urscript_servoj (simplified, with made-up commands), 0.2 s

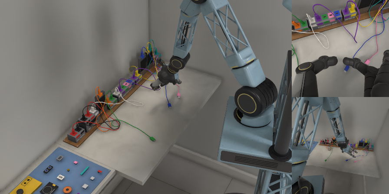R joints 30 34 -7 132 -25 -17 116, 561 -345 946, 44 -24 -87, -57 -82 -6, 14, tips 0 -20 157, 30 125 157, 0 17 160, -30 125 157. Torso joints 590. Base. Camera 122 1434 2290, 22 -76 -61, -96 -27 -2
servoj([0.5185, 0.5936, -0.1298, 2.2985, -0.4333, -0.2957, 2.0328])
rq_move(232)
set_thumb([0.000, -0.020, 0.157])
set_index([0.030, 0.125, 0.157])
set_middle([0.000, 0.017, 0.160])
set_ring([-0.030, 0.125, 0.157])
set_torso([0.590])
set_base([0.000, 0.000, 0.0000])

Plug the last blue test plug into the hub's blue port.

servoj([0.5169, 0.6067, -0.0872, 2.1973, -0.3396, 0.0442, 2.1305])
set_index([0.030, 0.124, 0.157])
set_middle([0.000, 0.018, 0.160])
set_base([0.000, 0.000, 0.0004])
